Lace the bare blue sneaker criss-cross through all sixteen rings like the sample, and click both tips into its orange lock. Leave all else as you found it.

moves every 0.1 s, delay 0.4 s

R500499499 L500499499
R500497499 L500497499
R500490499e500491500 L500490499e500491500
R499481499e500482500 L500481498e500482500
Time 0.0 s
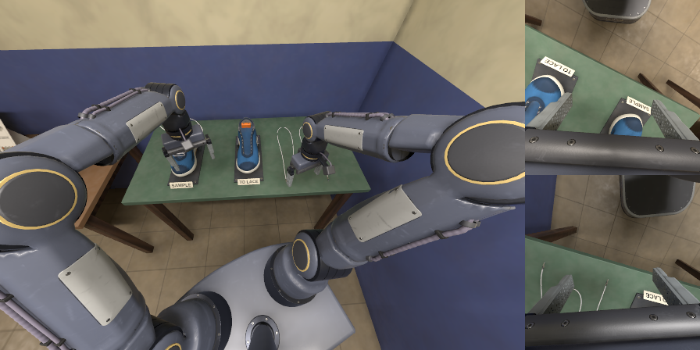C554 R539630338500600500410500457110e564531275 L445614343500600500410500456110e436538267 E474554

R499474499e500477499 L500474498e500476499
R500473498e500478498 L499473498e500478500
R500475499e500479499 L499475499e500479500
R500478499e500479501 L499478499e500479501
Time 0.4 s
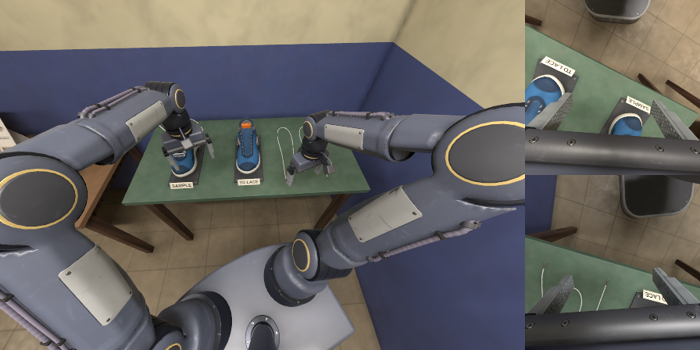C554 R539629338500600500410500456110e565531275 L445613343500600500410500456110e436538267 E474554

R500484498e500479504 L500485499e500480502
R500491498e500484504 L500491499e500485502
hold
hold
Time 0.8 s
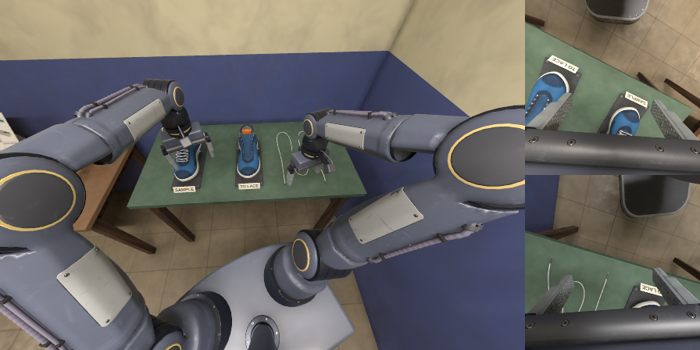C554 R539628338500600500410500457110e565531275 L445612343500600500410500456110e436538267 E474554

hold
hold
hold
B507499493
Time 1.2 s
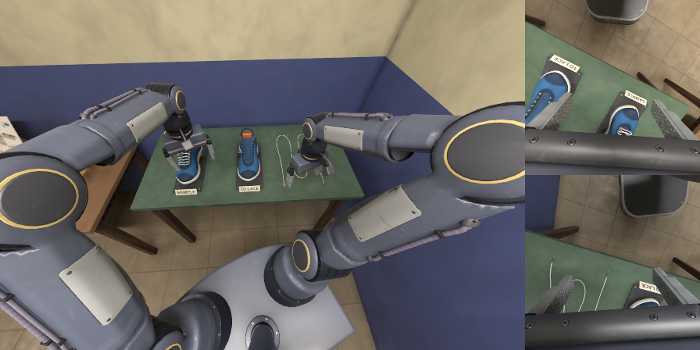C554 R539630338500600500410500457110e565531276 L445614343500600500410500456110e436538267 E474554

B519498479
B533495462
B546493448
B555491439
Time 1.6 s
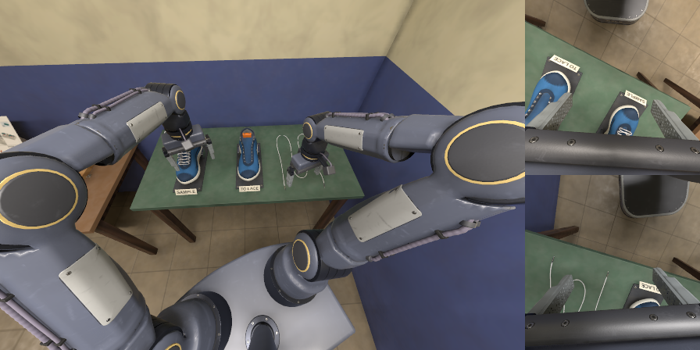C554 R539630338500600500410500457110e564531276 L445613344500600500410500456110e436538267 E474554

B561490432
B561489430
B558490433
L501499498 B551492442
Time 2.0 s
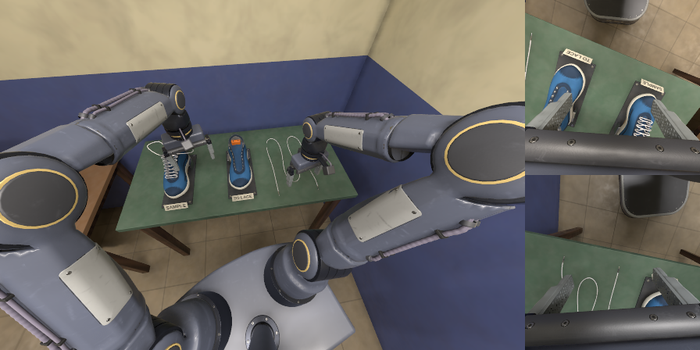C554 R539630338500600500410500457110e565531275 L445614344500600500410500456110e436538263 E474554

B541494453
B529496468
B514498485
hold
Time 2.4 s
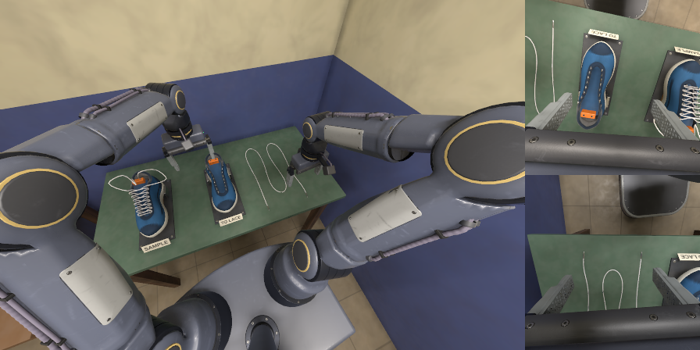C554 R539630337500600500410500456110e565531274 L445614343500600499410500456110e436538266 E474554

hold
hold
hold
hold
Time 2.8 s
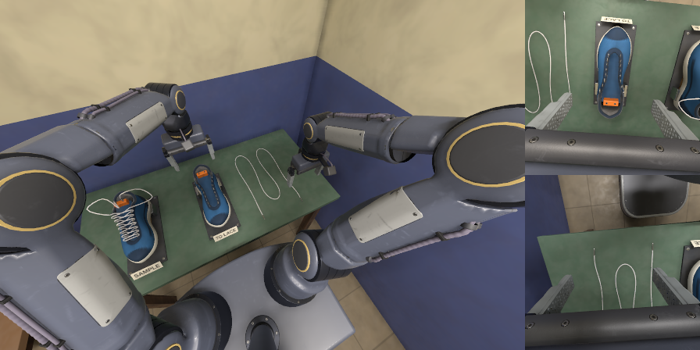C554 R539630337500600500410500457110e565531274 L445613343500600500410500456110e436538267 E474554

hold
hold
E501500
E514500
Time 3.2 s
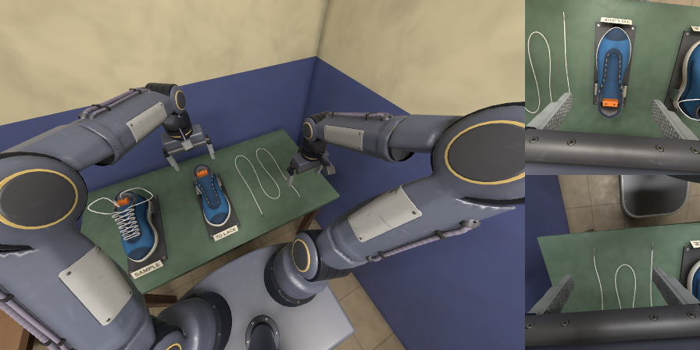C554 R539630338500600500410500457110e565531275 L445614343500600500410500456110e436538267 E474554

E541500
E572500
E592500
E589500
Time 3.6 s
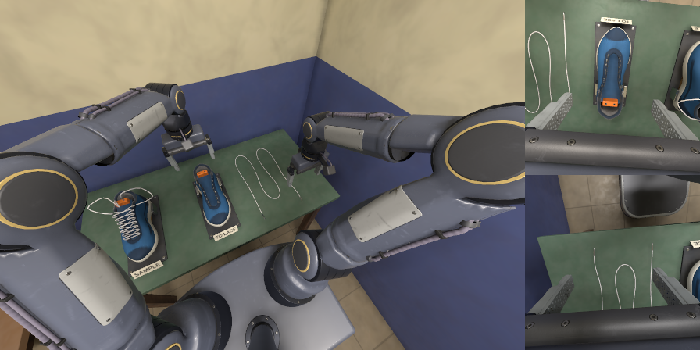C554 R542630337500600500409500459110e566531274 L447614345500600500409500459110e437538269 E475554

E563500
L499500499
hold
hold
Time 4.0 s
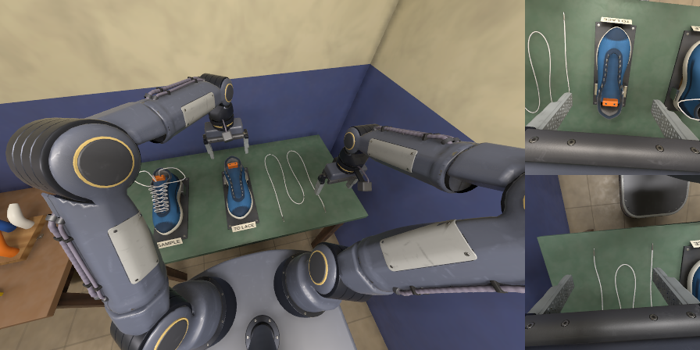C554 R577630317500600500400500492110e578531249 L490614356500600500400500492110e455538289 E495554

hold
hold
hold
R507522504500502500460 L490502493502504499460
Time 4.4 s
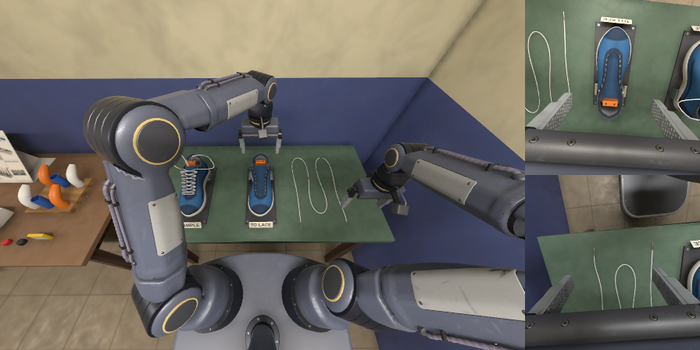C554 R584630310500600500400500500110e579531243 L501614357500600500400500500110e460538292 E500554

R516544509500504500460 L482506488504508497460
R519556511500505500460 L477508486505510496460
R519556511501505500500 L477508485505511497460
R519555510501505499460 L477507485506511497460
R519554509501504499460 L477507485506511497460
R516551509501504499460 L477507485505510497461
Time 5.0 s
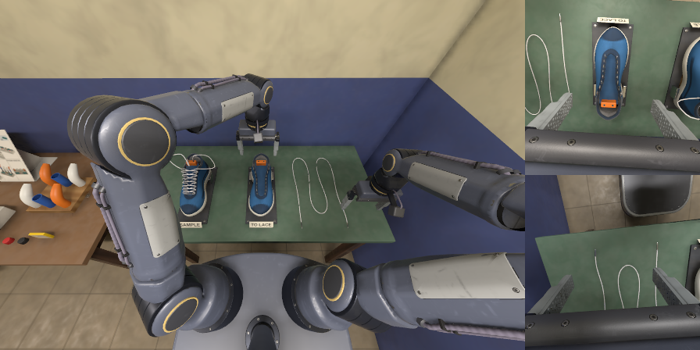C554 R589644314499600499400499505095e583532257 L495616353503600504400503509088e453535288 E500554

R513548508501503500468 L478507486505510497500
R511546506500503500500 L477507486505510497500
R509544504 L477508485505510497500
R505539502501501499500 L477508485505510497500
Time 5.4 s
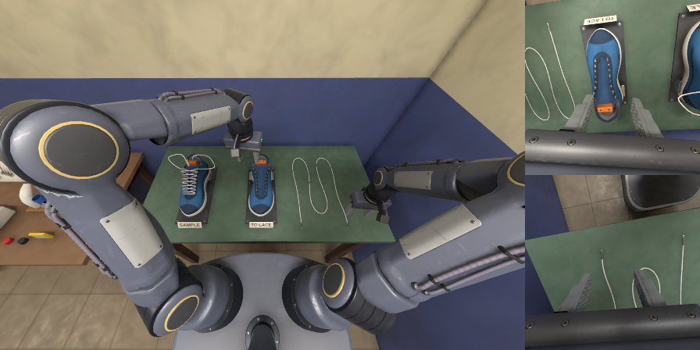C554 R596667318500600500401500511037e591541278 L486620348509599511403506525030e443532279 E500554

R502533500 L478508485505510496500
R500520499 L477507485505510496500
R499507499 L477507486505510497500
L477507486505511497500
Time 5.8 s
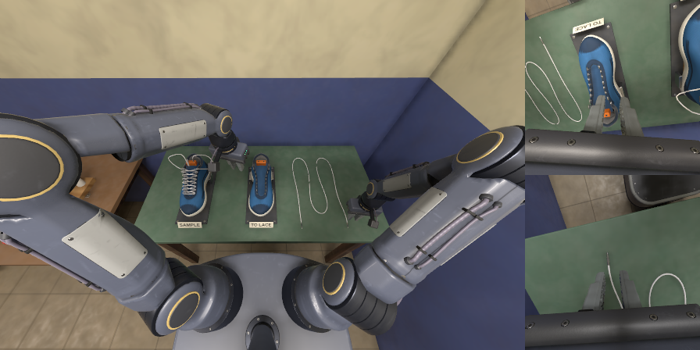C554 R600686320500600500401500514020e597553293 L477623342515597517408508539020e434531271 E500554

R499498500500500500500 L478508485505511497500
L477508485505510497500
L477508485505510497500
L478508486505510497500
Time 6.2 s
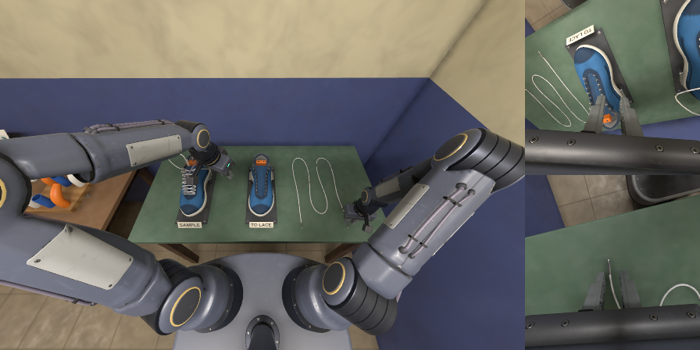C554 R600691320500600500401500514020e597557297 L469626337522595521415509551020e427531262 E500554

L478508486505510497500
L478507486506511497500
L479507486505510497500
L487504491503507498500
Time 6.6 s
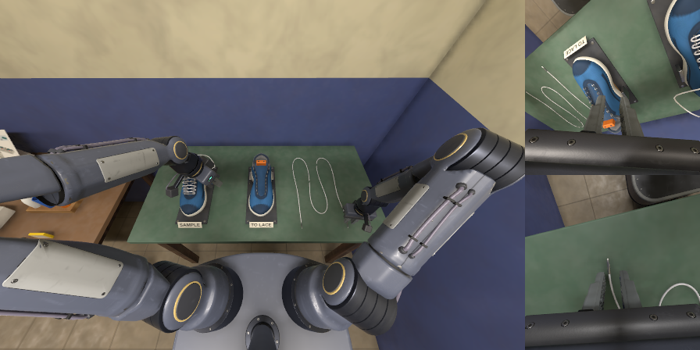C554 R600691320500600500401500514020e598557297 L460629332530592524424508564020e423531255 E500554

R500500499
L500500499
L500500499
hold
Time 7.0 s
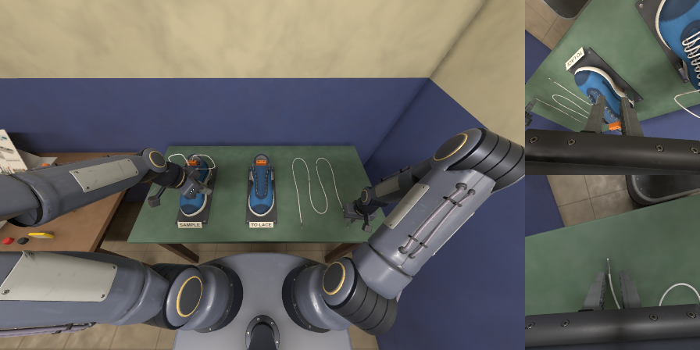C554 R600691320500600500401500514020e598557297 L451633326538589525434507575020e423531251 E500554

hold
R499499499 L499499498
R499498499
hold
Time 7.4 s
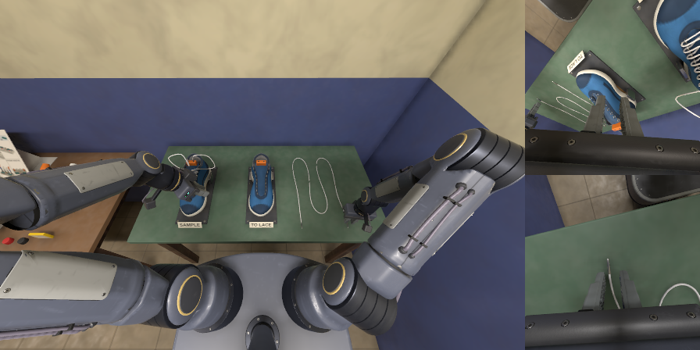C554 R600691320500600500401500514020e598557297 L451633326538589525435506576020e423531251 E500554

R500499499
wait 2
R503510504500501500500
R507520508500502500500
R506519507
R502512502
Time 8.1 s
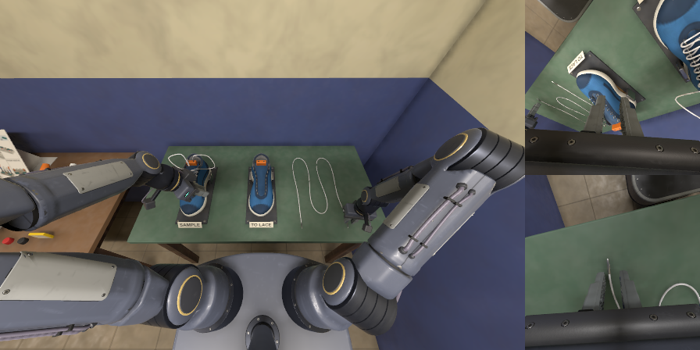C554 R600691320500600500401500514020e598557297 L451633326538589525435506576020e422531250 E500554

R500505499
hold
R500500500
R500500499500500500481
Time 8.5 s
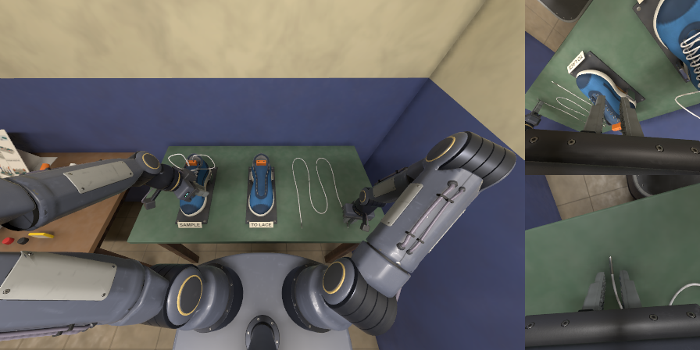C554 R602697323500600500401500515020e599563301 L451633326538589525435506576020e422531250 E500554

hold
hold
hold
hold
hold
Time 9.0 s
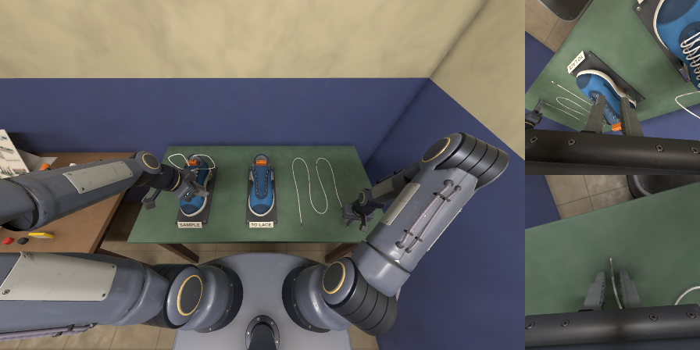C554 R602698323500600500401500515020e600564302 L451633326538589525435506576020e423531250 E500554

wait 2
R487482500
R474464500500499500500
R463457500500497500500
R460464499500495500500
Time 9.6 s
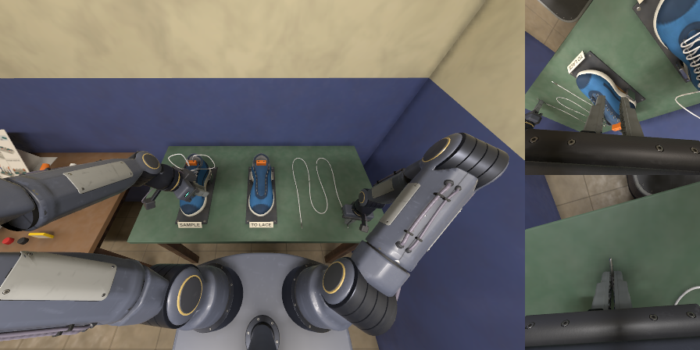C554 R602698323500600500401500516004e600564302 L451633326538589525435506576020e423531250 E500554

R456472500500491500500
R452479502500488500500
R449484502500486500500
R445486502500485500500
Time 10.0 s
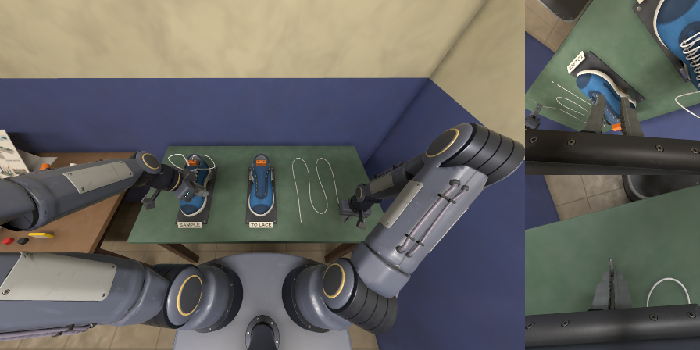C554 R589683323500600500401500512004e589551297 L451633326538589525435506576020e423531250 E500554

R445487501500485501500e476492502
R446488500500484501500e478494502
R447488501500484501500e477495502
R446488501500484500500e476496502
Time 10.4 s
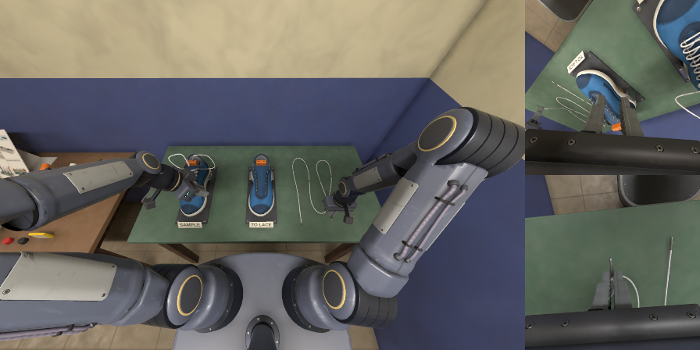C554 R571677324501600500400501495004e576544296 L451633326538589525435506576020e423531250 E500554

R446487501500485500500e476497502
R445487500500484500500
R446487500500484501500
R449488500500483501500
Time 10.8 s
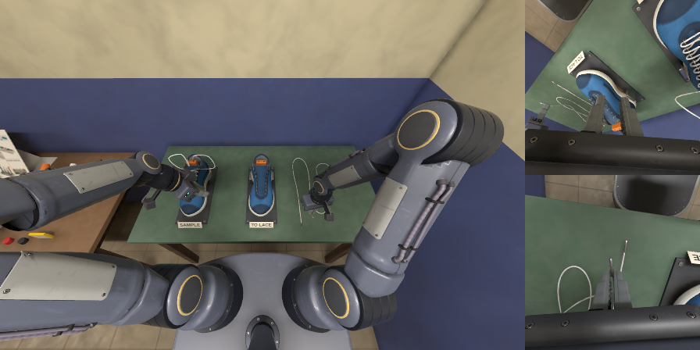C554 R549672325500600500404500473004e566542297 L451633326538589525435506576020e423531250 E500554

R451489500501480501500
R454491501502478502500
R459493501503475503500
R463494501504472504500
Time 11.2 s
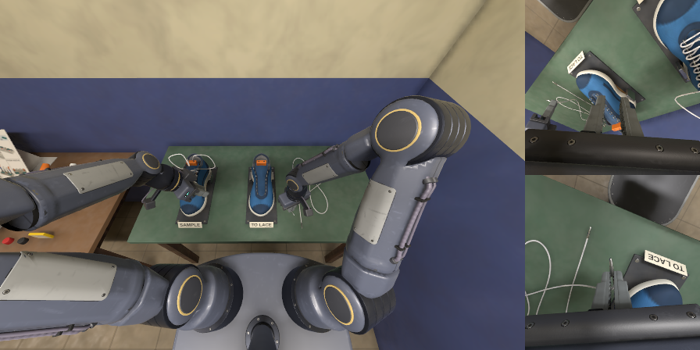C554 R526666325500600500413500451004e557541298 L451633326538589525435506576020e423531250 E500554

R466495500504469504500
R468495500504469504500
R469496499504469504500
R470496499505469504500
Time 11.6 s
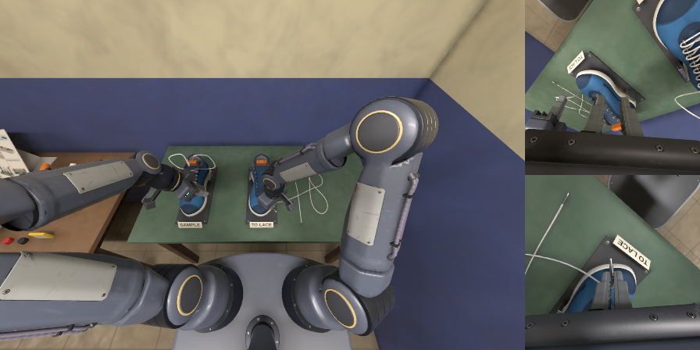C554 R507663326497600503434500425004e551543300 L451633326538589525435506576020e423531250 E500554

R474497500505469504500
R480497504504471505500
R491500511504474505500
R502503519504477505500
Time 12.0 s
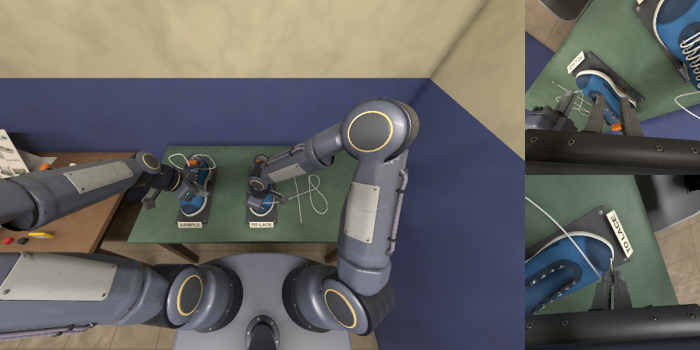C554 R494661326490599506473503404004e549546304 L451633326538589525435506576020e423531250 E500554

R514506526503481505500
R522509529502486505500
R523512527501490504500
R519514521501492503500
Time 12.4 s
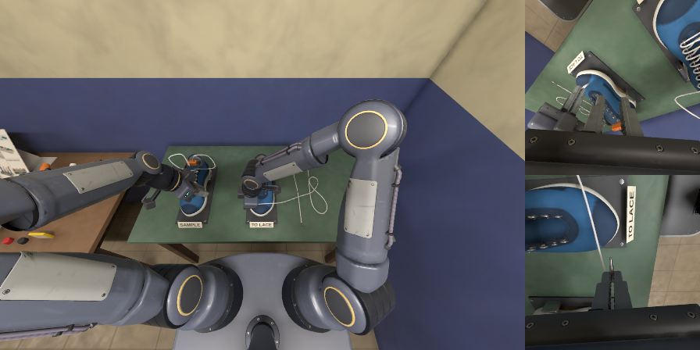C554 R487661331480598506517509402004e554551309 L451633326538589525435507576020e423531250 E500554

R512515512
R507515506501498501500
R503510501
hold
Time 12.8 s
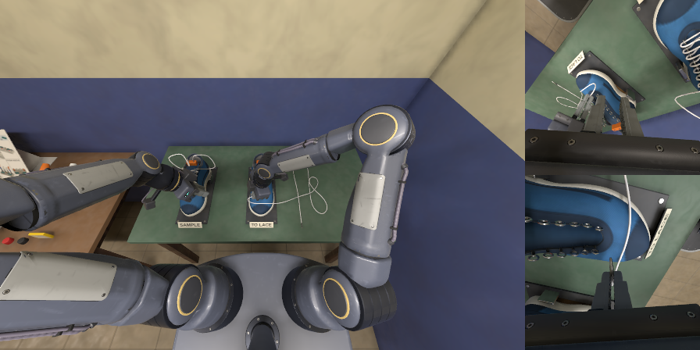C554 R495666341474596503532512406004e565559315 L451633326538589525435506576020e423531250 E500554

hold
R500499499
hold
hold
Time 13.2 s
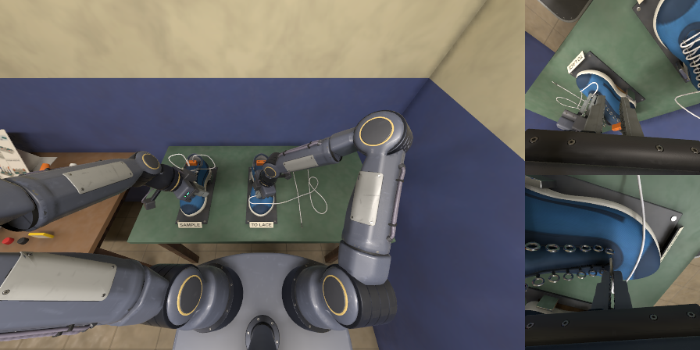C554 R497671343473596504534513407004e566562317 L451633326538589525435506576020e423531250 E500554

R502500500
R504500502
R506500502
R506501501501501499500
R506502502501504497500
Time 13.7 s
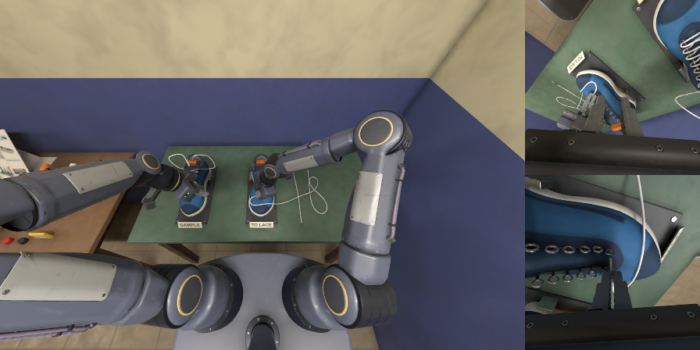C554 R497671343473596504534513407004e566562317 L451633326538589525435506576020e423531250 E500554

R506502503502507495500
R507502504502508494500
R506502503502507495500
R505500502501505497500
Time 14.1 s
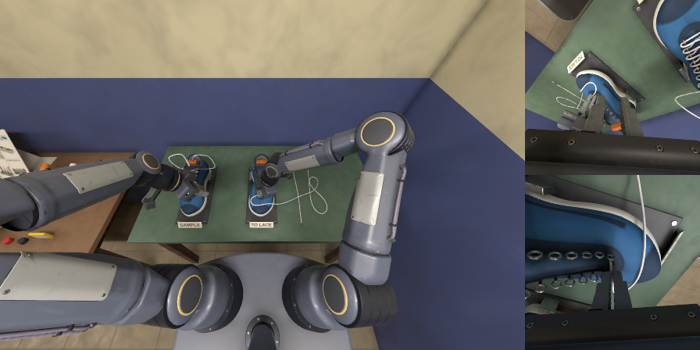C554 R499671344474597505532513406004e566561317 L451633326538589525435506576020e423531250 E500554

R503500500
hold
hold
R500500499501500500510
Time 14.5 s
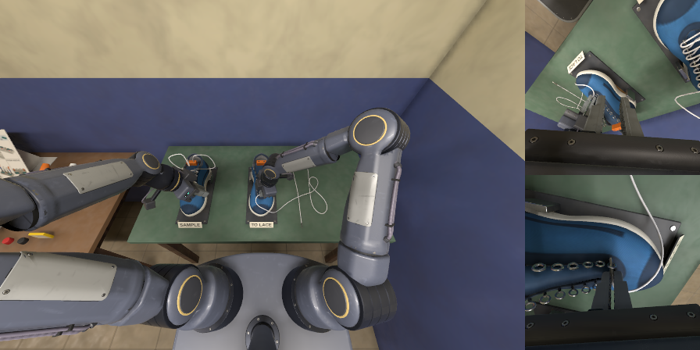C554 R501672346481598509524514404004e561558316 L451633326538589525435507576020e423531250 E500554

R500500499501500500509
hold
hold
hold
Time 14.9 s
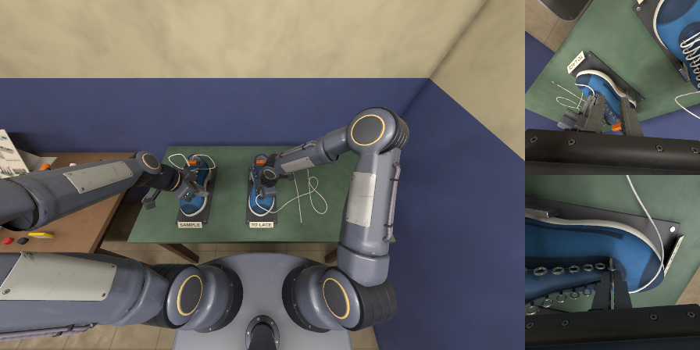C554 R502672346482598509523513404004e561558316 L451633326538589525435506576020e423531250 E500554

hold
R501498499
R501494498
R501490498
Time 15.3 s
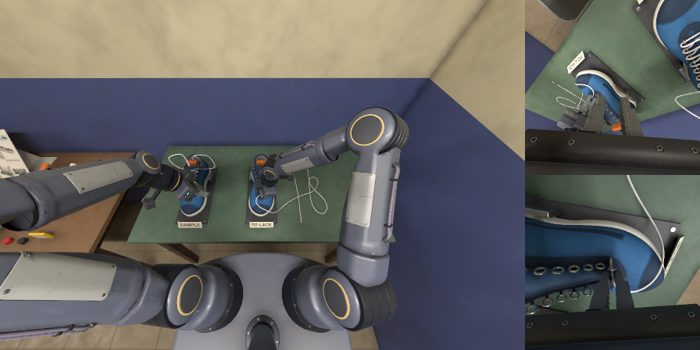C554 R502672346482598510523514404013e560558315 L451633326538589525435507576020e423531250 E500554

R501486497
R503486497501501500500
R510493499505505502500
R516501500509510505500
